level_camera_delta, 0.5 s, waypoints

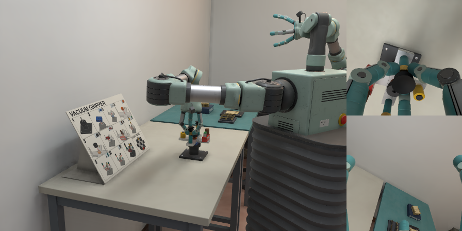R 500 -23 1655, -91 7 41, 40 -12 91, 142, tips 0 -82 147, 71 41 147, -71 41 147. L 79 404 1360, 0 100 0, -87 0 -49, 15, tips 0 14 146, 13 -8 146, -15 -8 146. Base. Camera 538, 0 24 97, 100 -1 0

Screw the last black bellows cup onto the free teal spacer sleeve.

R500500500500500500500 L500502502500654500485t500488494i486508492m515509491 B500500500
